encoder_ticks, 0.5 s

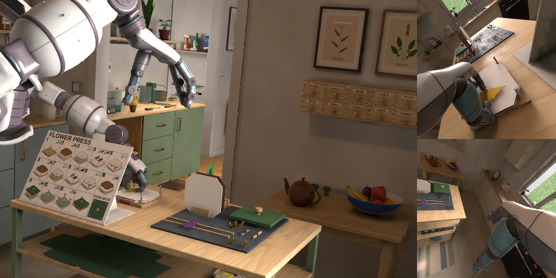R joints 96 105 -40 124 -79 88 -157, 393 -514 532, 1 -1 -100, 100 0 1, 119, tips 21 -14 152, 30 130 154, 6 130 155. L joints 95 82 -107 114 91 -31 -22, 544 380 28, 0 1 -100, -68 73 0, 19, tips 25 -31 133, 26 -84 135, 9 -55 81. Torso joints 532. Base. Camera 69 -1783 687, 34 92 -18, 94 -33 8
3138,3244,1595,3461,1152,3046,267,119,21,-14,152,30,130,154,6,130,155,3127,2979,832,3345,3080,1699,1802,19,25,-31,133,26,-84,135,9,-55,81,532,0,0,2048

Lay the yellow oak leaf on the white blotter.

3137,3244,1595,3461,1152,3046,267,119,21,-14,152,30,130,154,6,130,155,3127,2979,832,3345,3080,1699,1802,21,24,-29,133,26,-86,135,9,-56,81,532,0,0,2048
